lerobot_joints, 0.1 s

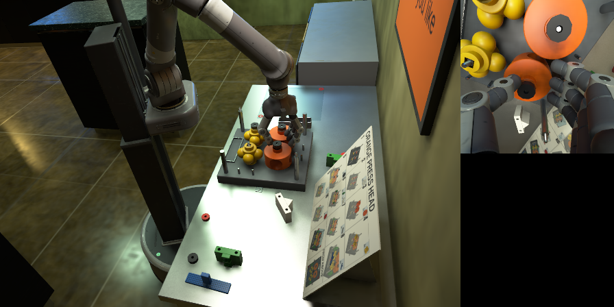R joints 64 23 33 116 -31 54 -36, 445 -272 140, 0 0 -100, 100 0 0, 45, tips 0 -39 177, 30 29 178, 0 30 178, -30 29 178. Torso joints 730. Base. Camera 252 -1197 863, 1 78 -63, 98 -12 -14
{"j1.pos": 63.5, "j2.pos": 22.7, "j3.pos": 32.9, "j4.pos": 115.5, "j5.pos": -30.9, "j6.pos": 54.3, "j7.pos": -35.8, "grip.pos": 30, "thumb_x.pos": 0.0, "thumb_y.pos": -38.5, "thumb_z.pos": 177.0, "index_x.pos": 30.3, "index_y.pos": 29.1, "index_z.pos": 177.9, "middle_x.pos": 0.0, "middle_y.pos": 30.0, "middle_z.pos": 178.4, "ring_x.pos": -30.3, "ring_y.pos": 29.0, "ring_z.pos": 177.7, "t1.pos": 730.0, "forward.pos": 0.0, "left.pos": 0.0, "turn_left.pos": 0.0}

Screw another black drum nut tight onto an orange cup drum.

{"j1.pos": 61.1, "j2.pos": 24.1, "j3.pos": 32.7, "j4.pos": 113.5, "j5.pos": -31.9, "j6.pos": 55.2, "j7.pos": -34.4, "grip.pos": 28, "thumb_x.pos": 0.0, "thumb_y.pos": -34.6, "thumb_z.pos": 176.0, "index_x.pos": 30.3, "index_y.pos": 29.0, "index_z.pos": 177.9, "middle_x.pos": 0.0, "middle_y.pos": 29.9, "middle_z.pos": 178.4, "ring_x.pos": -30.3, "ring_y.pos": 28.9, "ring_z.pos": 177.7, "t1.pos": 730.0, "forward.pos": 0.0, "left.pos": 0.0, "turn_left.pos": 0.0}
